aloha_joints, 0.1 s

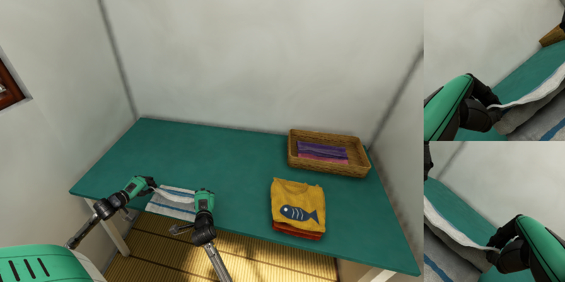R joints 54 41 -30 121 24 -54 31, 643 -111 901, 59 21 -78, 73 28 63, 0, tips 15 39 124, 22 54 126, 4 54 125, -13 48 122, -28 51 109. L joints 48 32 -24 124 16 -61 29, 637 115 904, 61 -17 -77, -75 20 -63, 0, tips 15 -40 123, 21 -54 125, 4 -53 125, -12 -48 122, -28 -50 110. Torso joints 106. Base. Camera 146 -350 1651, 74 26 -62, 31 -95 -4
[0.843, 0.561, -0.415, 2.165, 0.280, -1.068, 0.506, 0.00, 0.015, -0.040, 0.123, 0.021, -0.054, 0.125, 0.004, -0.053, 0.125, -0.012, -0.048, 0.122, -0.028, -0.050, 0.110, 0.939, 0.714, -0.517, 2.116, 0.427, -0.942, 0.549, 0.00, 0.015, 0.039, 0.124, 0.022, 0.054, 0.126, 0.004, 0.054, 0.125, -0.013, 0.048, 0.122, -0.028, 0.051, 0.109, 0.106, 0.000, 0.000, 0.000]

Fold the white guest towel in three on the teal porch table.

[0.935, 0.544, -0.419, 2.126, 0.341, -1.140, 0.485, 0.00, 0.016, -0.054, 0.118, 0.021, -0.045, 0.122, 0.004, -0.049, 0.123, -0.012, -0.049, 0.122, -0.028, -0.051, 0.110, 1.038, 0.704, -0.534, 2.074, 0.505, -1.009, 0.523, 0.00, 0.017, 0.054, 0.118, 0.021, 0.044, 0.122, 0.005, 0.050, 0.123, -0.013, 0.048, 0.122, -0.028, 0.051, 0.109, 0.106, 0.000, 0.000, 0.000]
